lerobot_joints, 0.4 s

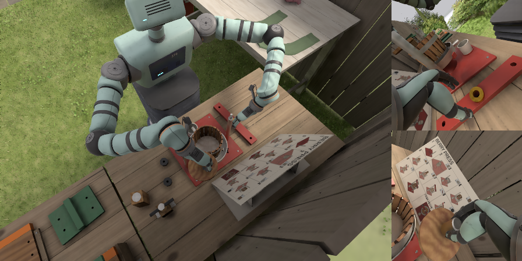R joints 89 58 -45 96 102 -99 64, 605 -149 249, 1 0 -100, 93 36 1, 18, tips 12 22 105, 19 54 105, 4 51 105. L joints 81 67 -72 101 136 -65 -27, 489 146 66, -12 -1 -99, -7 100 0, 58, tips 12 -4 105, 18 -75 105, 3 -75 105. Torso joints 175. Base. Camera 789 -261 966, -38 21 -90, 57 82 -5
{"right_j1.pos": 89.2, "right_j2.pos": 57.9, "right_j3.pos": -45.2, "right_j4.pos": 95.6, "right_j5.pos": 101.7, "right_j6.pos": -98.5, "right_j7.pos": 63.7, "right_grip.pos": 23, "right_thumb_x.pos": 12.3, "right_thumb_y.pos": 21.6, "right_thumb_z.pos": 104.6, "right_index_x.pos": 18.7, "right_index_y.pos": 53.8, "right_index_z.pos": 105.1, "right_middle_x.pos": 3.7, "right_middle_y.pos": 50.9, "right_middle_z.pos": 105.3, "left_j1.pos": 81.2, "left_j2.pos": 67.5, "left_j3.pos": -72.2, "left_j4.pos": 100.8, "left_j5.pos": 136.4, "left_j6.pos": -65.4, "left_j7.pos": -26.8, "left_grip.pos": 72, "left_thumb_x.pos": 12.4, "left_thumb_y.pos": -4.2, "left_thumb_z.pos": 104.5, "left_index_x.pos": 17.7, "left_index_y.pos": -74.6, "left_index_z.pos": 105.1, "left_middle_x.pos": 3.0, "left_middle_y.pos": -74.6, "left_middle_z.pos": 104.9, "t1.pos": 175.1, "forward.pos": 0.0, "left.pos": 0.0, "turn_left.pos": 0.0}

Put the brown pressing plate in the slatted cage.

{"right_j1.pos": 94.7, "right_j2.pos": 56.1, "right_j3.pos": -48.0, "right_j4.pos": 106.6, "right_j5.pos": 106.9, "right_j6.pos": -101.7, "right_j7.pos": 74.7, "right_grip.pos": 4, "right_thumb_x.pos": 13.8, "right_thumb_y.pos": 38.1, "right_thumb_z.pos": 99.8, "right_index_x.pos": 17.6, "right_index_y.pos": 43.7, "right_index_z.pos": 101.9, "right_middle_x.pos": 3.6, "right_middle_y.pos": 46.0, "right_middle_z.pos": 103.2, "left_j1.pos": 81.2, "left_j2.pos": 67.5, "left_j3.pos": -72.2, "left_j4.pos": 100.8, "left_j5.pos": 136.4, "left_j6.pos": -65.3, "left_j7.pos": -26.8, "left_grip.pos": 71, "left_thumb_x.pos": 12.4, "left_thumb_y.pos": -4.2, "left_thumb_z.pos": 104.5, "left_index_x.pos": 17.7, "left_index_y.pos": -74.4, "left_index_z.pos": 104.9, "left_middle_x.pos": 3.1, "left_middle_y.pos": -74.7, "left_middle_z.pos": 104.9, "t1.pos": 175.2, "forward.pos": 0.0, "left.pos": 0.0, "turn_left.pos": 0.0}
